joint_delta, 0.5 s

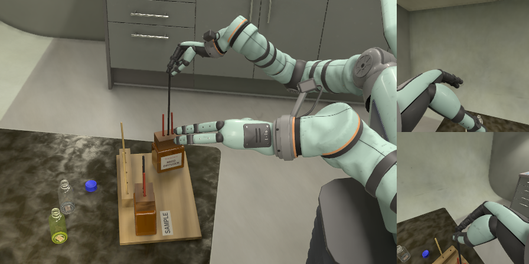R joints 36 51 1 120 65 -110 132, 561 -325 1081, 59 42 -69, 58 -81 0, 0, tips 13 30 105, 14 46 106, 5 37 61. L joints 31 119 12 130 84 -53 134, 458 245 1310, 62 -57 -54, -77 -54 -33, 81, tips 13 10 103, 18 -89 104, 3 -89 105. Torso joints 240. Camera 451 961 1843, 2 -80 -60, -100 -5 3

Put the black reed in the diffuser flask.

R499503508484509511487501t500501500i500498499m500500499
